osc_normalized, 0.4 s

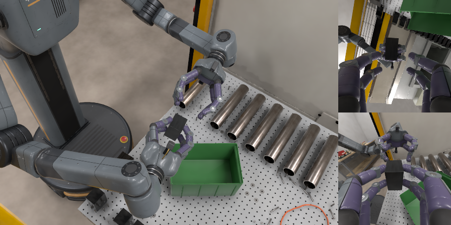R 652 -24 263, -29 92 -28, 94 22 -25, 35, tips 22 -28 175, 22 27 175, -22 27 175, -22 -27 175. L 647 71 282, 17 -97 -18, 94 21 -28, 67, tips 22 43 176, 22 -43 175, -22 -43 175, -22 43 175. Camera 924 -459 1129, -31 46 -83, 80 60 3

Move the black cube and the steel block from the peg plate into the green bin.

[0.085, -0.054, 0.121, 0.190, 0.096, -0.056, 0.73, 0.000, 0.000, 0.000, 0.000, 0.000, 0.000, 0.000, 0.000, 0.000, 0.000, 0.000, 0.000, -0.016, -0.012, -0.003, 0.000, 0.000, 0.000, 0.10, 0.000, 0.000, 0.000, 0.000, 0.000, 0.000, 0.000, 0.000, 0.000, 0.000, 0.000, 0.000]
